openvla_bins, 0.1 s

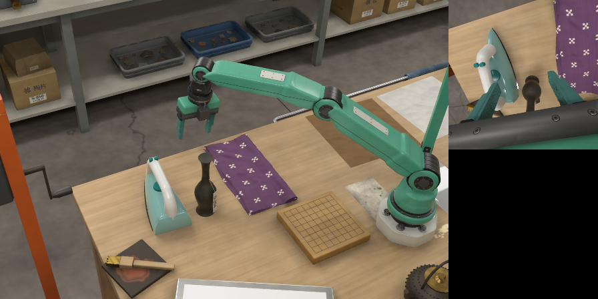R -88 -54 1661, -15 72 67, 88 -21 42, 80. Camera 1290, 2 -75 -66

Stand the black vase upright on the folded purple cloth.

134 138 116 127 131 124 186
